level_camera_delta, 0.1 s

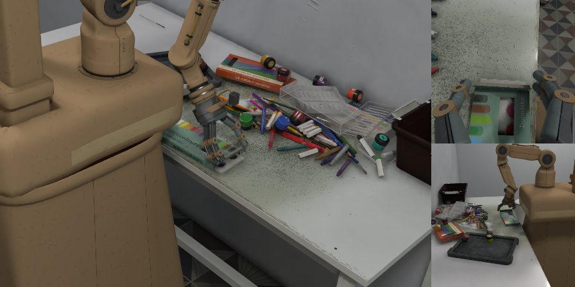R 97 835 1233, 50 75 -42, -58 -7 -81, 87, tips 0 -53 123, 10 47 123, -10 49 123. Camera 876, 4 55 83, 100 -8 0

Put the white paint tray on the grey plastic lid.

R500495500512496513515t500492500i500512500m500511500
